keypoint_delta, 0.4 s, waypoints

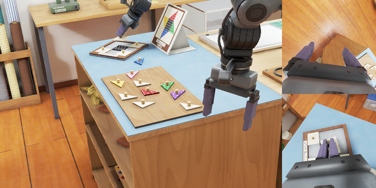R -145 571 1907, -58 75 32, 52 4 85, 10. L 172 473 831, -13 99 -2, -79 -9 61, 94. Base. Camera 653, -3 43 90, 100 7 0

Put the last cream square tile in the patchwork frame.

R470513549515503526508502506 L500500500 B500500500
